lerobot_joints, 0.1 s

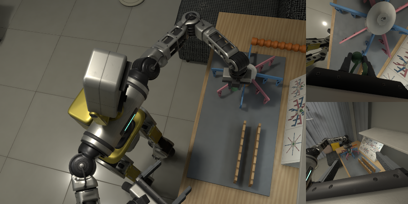R joints 70 49 -18 115 -64 74 -12, 375 -117 512, 23 93 -29, 97 -21 10, 110. L joints 42 81 -36 112 -94 98 136, 365 401 176, 0 0 -100, 94 33 0, 31. Torso joints 465. Base. Camera 543 -226 1443, -33 28 -90, 85 50 -16
{"right_j1.pos": 70.5, "right_j2.pos": 48.9, "right_j3.pos": -17.9, "right_j4.pos": 114.8, "right_j5.pos": -64.4, "right_j6.pos": 74.0, "right_j7.pos": -12.1, "right_grip.pos": 100, "left_j1.pos": 41.9, "left_j2.pos": 80.7, "left_j3.pos": -36.2, "left_j4.pos": 111.6, "left_j5.pos": -94.2, "left_j6.pos": 98.1, "left_j7.pos": 136.3, "left_grip.pos": 28, "t1.pos": 464.6, "forward.pos": 0.0, "left.pos": 0.0, "turn_left.pos": 0.0}

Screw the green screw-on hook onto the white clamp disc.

{"right_j1.pos": 70.5, "right_j2.pos": 48.9, "right_j3.pos": -17.9, "right_j4.pos": 114.8, "right_j5.pos": -64.4, "right_j6.pos": 74.0, "right_j7.pos": -12.1, "right_grip.pos": 100, "left_j1.pos": 40.9, "left_j2.pos": 83.2, "left_j3.pos": -35.7, "left_j4.pos": 107.6, "left_j5.pos": -93.6, "left_j6.pos": 96.5, "left_j7.pos": 145.2, "left_grip.pos": 0, "t1.pos": 464.6, "forward.pos": 0.0, "left.pos": 0.0, "turn_left.pos": 0.0}
